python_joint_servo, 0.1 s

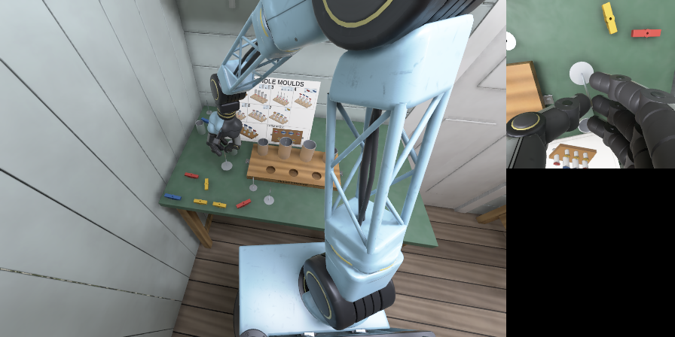R joints -17 18 12 119 4 36 -45, 558 289 130, 6 15 -99, 34 93 16, 0, tips 0 -12 176, 30 7 178, 0 10 179, -30 7 177. Torso joints 451. Base. Camera 13 201 746, 58 -3 -82, -5 -100 0
arm.servo_j([-0.294, 0.310, 0.208, 2.077, 0.073, 0.634, -0.784])
arm.gripper.move(0.000)
arm.move_thumb(0.000, -0.012, 0.176)
arm.move_index(0.030, 0.007, 0.178)
arm.move_middle(0.000, 0.010, 0.179)
arm.move_ring(-0.030, 0.007, 0.177)
torso.move(0.451)
base.move(0.000, 0.000, 0.000)

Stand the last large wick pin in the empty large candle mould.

arm.servo_j([-0.213, 0.229, 0.211, 2.123, 0.107, 0.681, -0.879])
arm.move_thumb(0.000, -0.007, 0.174)
arm.move_middle(0.000, 0.003, 0.176)
